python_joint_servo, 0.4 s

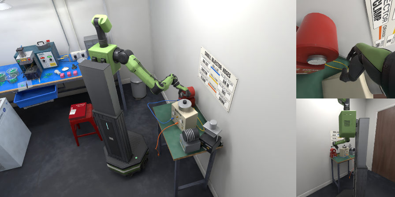R joints -15 51 92 -94 80, 273 -599 970, -38 -25 -89, 17 -97 19, 19, tips 17 23 107, 17 71 108, 6 43 74, -10 40 66. Torso joints 888. Base. Camera -1040 -930 2131, 67 36 -65, 42 -91 -7
arm.servo_j([-0.261, 0.892, 1.598, -1.633, 1.396])
arm.gripper.move(0.019)
arm.move_thumb(0.017, 0.023, 0.107)
arm.move_index(0.017, 0.071, 0.108)
arm.move_middle(0.006, 0.043, 0.074)
arm.move_ring(-0.010, 0.040, 0.066)
torso.move(0.888)
base.move(0.000, 0.000, 0.000)

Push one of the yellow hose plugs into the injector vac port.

arm.servo_j([-0.302, 0.944, 1.489, -1.388, 1.142])
arm.move_index(0.017, 0.071, 0.107)
arm.move_middle(0.006, 0.044, 0.074)
